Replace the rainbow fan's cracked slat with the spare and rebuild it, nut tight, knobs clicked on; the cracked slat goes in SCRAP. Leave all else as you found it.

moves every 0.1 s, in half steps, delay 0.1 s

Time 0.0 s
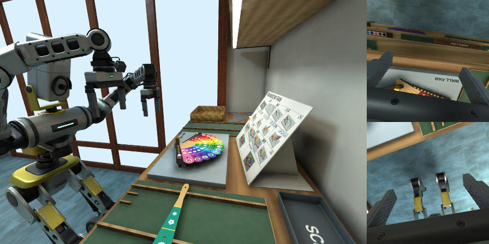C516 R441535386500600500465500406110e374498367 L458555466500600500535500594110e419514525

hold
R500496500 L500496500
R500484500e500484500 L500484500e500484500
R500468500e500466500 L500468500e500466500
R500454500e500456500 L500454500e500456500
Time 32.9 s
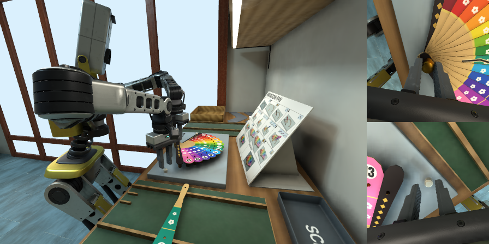C516 R483585384500600500429500429025e452513322 L492581437500600500591500459019e470512504

L499500502500388500500e495482496
L499500502500388500500
L499500502500388500500e495480493
L499500502500388500500
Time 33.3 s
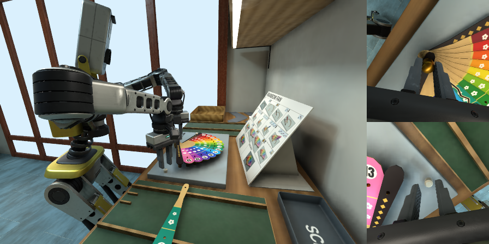C516 R483585384500600500430500429025e452513322 L492581437500600500592500539019e469508503

L499500502500388500500e492474491
L499500502500388500500
L499500502500388500500
L499500502499388502500e493478489
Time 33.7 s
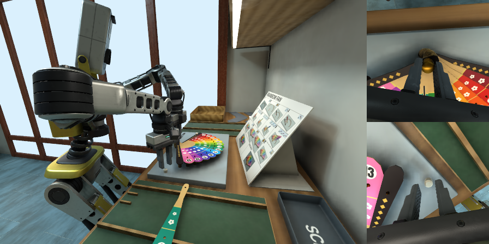C516 R483585384500600500429500429025e452513322 L492581437501600500534500594019e468503501

L499500502499388502500
L499500502500388500500e489474485
L499500502500388500500
L499500502500388500500e489472482
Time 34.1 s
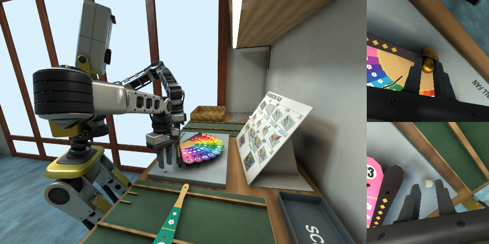C516 R483585384500600500429500429025e452513322 L492581437500600500454500589019e466498498

L500500500500388500500
L500500500500388500500e487472478
L500500500500388500500
L500500500500396500500e483472477
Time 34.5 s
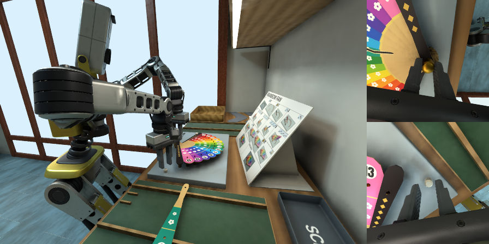C516 R483585384500600500430500429025e452513322 L492581437500600500404500527019e463492494

L500500500500434500500
hold
hold
L500500500500500500500
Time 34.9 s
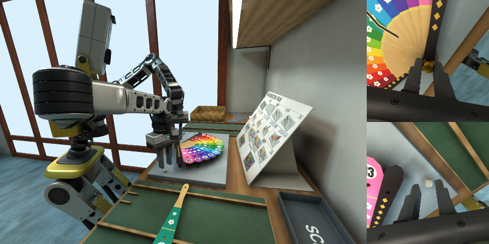C516 R483585384500600500430500429025e452513322 L492581437500600500400500498019e462490492

L500500500500508500511
L500500500500546500500
L500500500500588500500e512520520
L499500502500608500500
